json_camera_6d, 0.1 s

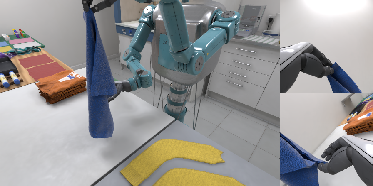R -151 25 703, -42 67 -61, -90 -23 37, 18, tips 15 29 125, 21 61 126, 4 63 125. L -144 -242 449, -76 60 25, 64 59 49, 0, tips 16 -36 126, 22 -50 126, 3 -47 125. Base. Camera 1364, 0 -84 -54
{"right": {"position": [-0.151, 0.025, 0.703], "rotation": [-0.106, -0.710, -0.697, -0.899, -0.231, 0.372], "gripper": 0.018, "thumb": [0.015, 0.029, 0.125], "index": [0.021, 0.061, 0.126], "middle": [0.004, 0.063, 0.125]}, "left": {"position": [-0.144, -0.242, 0.449], "rotation": [-0.147, -0.532, 0.834, 0.639, 0.592, 0.491], "gripper": 0.000, "thumb": [0.016, -0.036, 0.126], "index": [0.022, -0.050, 0.126], "middle": [0.003, -0.047, 0.125]}, "base": [0.000, 0.000, 0.000]}

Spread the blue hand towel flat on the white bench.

{"right": {"position": [-0.151, 0.025, 0.702], "rotation": [-0.104, -0.705, -0.701, -0.906, -0.224, 0.360], "gripper": 0.008, "thumb": [0.015, 0.034, 0.125], "index": [0.021, 0.055, 0.126], "middle": [0.004, 0.058, 0.125]}, "left": {"position": [-0.144, -0.242, 0.449], "rotation": [-0.147, -0.533, 0.833, 0.640, 0.591, 0.491], "gripper": 0.000, "thumb": [0.017, -0.052, 0.120], "index": [0.020, -0.040, 0.122], "middle": [0.004, -0.044, 0.124]}, "base": [0.000, 0.000, 0.001]}
